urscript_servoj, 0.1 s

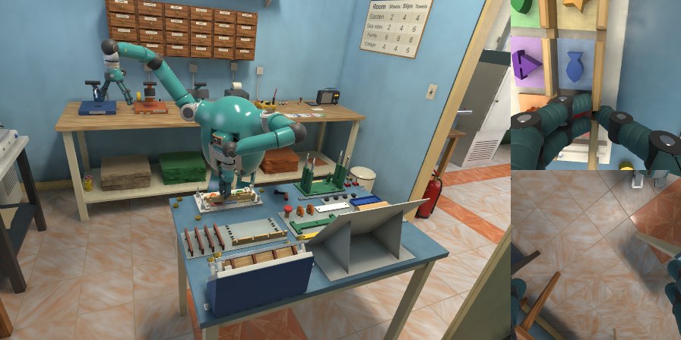R joints 29 144 -8 78 -38 101 85, 373 -481 408, 0 0 -100, 0 100 0, 126, tips 0 -75 146, 12 74 147, -12 74 147. L joints 113 60 -91 105 -81 72 103, 486 124 72, 0 -6 -100, 81 58 -4, 1, tips 0 8 145, 12 -10 146, -12 -10 146. Torso joints 419. Base. Camera 1600 472 805, -88 -17 -45, -24 97 9
servoj([0.5077, 2.5160, -0.1368, 1.3651, -0.6656, 1.7561, 1.4811]) # right
rq_move(0) # right
set_thumb([0.000, -0.075, 0.146]) # right
set_index([0.012, 0.074, 0.147]) # right
set_middle([-0.012, 0.074, 0.147]) # right
servoj([1.9706, 1.0443, -1.5959, 1.8329, -1.4170, 1.2520, 1.8005]) # left
rq_move(253) # left
set_thumb([0.000, 0.008, 0.145]) # left
set_index([0.012, -0.010, 0.146]) # left
set_middle([-0.012, -0.010, 0.146]) # left
set_torso([0.419])
set_base([0.000, 0.000, 0.0000])

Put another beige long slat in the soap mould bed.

servoj([1.9642, 1.0448, -1.5935, 1.8229, -1.4087, 1.2508, 1.7866]) # left
rq_move(255) # left
set_thumb([0.000, -0.010, 0.134]) # left
set_index([0.012, 0.004, 0.139]) # left
set_middle([-0.012, 0.004, 0.140]) # left
set_base([0.000, 0.000, -0.0002])
